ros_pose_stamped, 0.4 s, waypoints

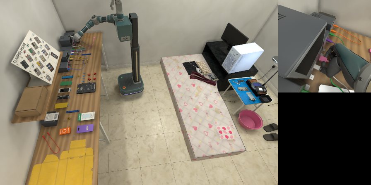R 686 -340 29, 43 3 -90, -8 -99 -7, 7, tips 19 31 106, 18 62 108, 6 45 62, -10 43 56, -22 42 51. Base. Camera 253 1627 1305, -14 -58 -80, -97 25 -1
pose: {position: {x: 0.6863, y: -0.3401, z: 0.0285}, orientation: {x: -0.974, y: 0.049, z: -0.220, w: 0.026}}
gripper: {position: 0.0073}
thumb: {thumb_x: 0.0190, thumb_y: 0.0315, thumb_z: 0.1060}
index: {index_x: 0.0177, index_y: 0.0621, index_z: 0.1085}
middle: {middle_x: 0.0062, middle_y: 0.0454, middle_z: 0.0624}
ring: {ring_x: -0.0099, ring_y: 0.0431, ring_z: 0.0559}
little: {little_x: -0.0220, little_y: 0.0421, little_z: 0.0506}
base: {forward: 0.0000, left: 0.0000, turn_left: 0.000}

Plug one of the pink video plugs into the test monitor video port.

pose: {position: {x: 0.6873, y: -0.3394, z: 0.0297}, orientation: {x: -0.974, y: 0.048, z: -0.221, w: 0.026}}
gripper: {position: 0.0000}
thumb: {thumb_x: 0.0189, thumb_y: 0.0395, thumb_z: 0.1014}
index: {index_x: 0.0197, index_y: 0.0517, index_z: 0.1040}
middle: {middle_x: 0.0062, middle_y: 0.0447, middle_z: 0.0632}
ring: {ring_x: -0.0102, ring_y: 0.0427, ring_z: 0.0555}
little: {little_x: -0.0213, little_y: 0.0411, little_z: 0.0513}
base: {forward: 0.0006, left: 0.0006, turn_left: 0.000}
